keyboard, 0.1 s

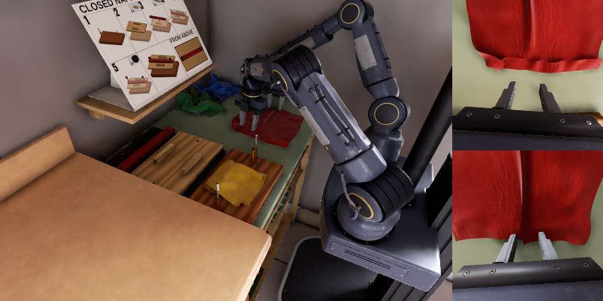R 229 662 1193, 3 100 6, -90 0 45, 40. L 92 615 960, -4 100 1, 79 4 -61, 44. Base. Camera 680, 1 61 79, 100 -1 0

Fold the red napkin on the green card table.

R> r6 e1 L> a1 r3 w4 e3 j1
